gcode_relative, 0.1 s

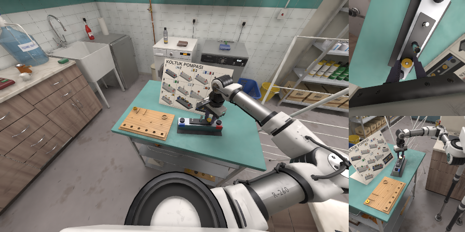R 662 -183 966, 0 0 -100, 83 56 0, 33. Camera 248 2 1461, 66 1 -75, 2 -100 0

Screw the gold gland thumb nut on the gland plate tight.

G91 G1 X0.0 Y0.0 Z0.0 A-0.1 B-0.1 C11.9 S32.9
